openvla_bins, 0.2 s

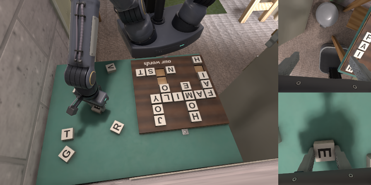R -174 59 645, -1 48 88, -93 -33 17, 41. L 505 -189 536, -1 48 88, -92 33 -20, 110. Base. Camera 615, 1 -48 -88

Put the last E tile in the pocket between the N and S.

129 120 114 129 127 126 76 128 128 128 128 128 128 255 128 128 128
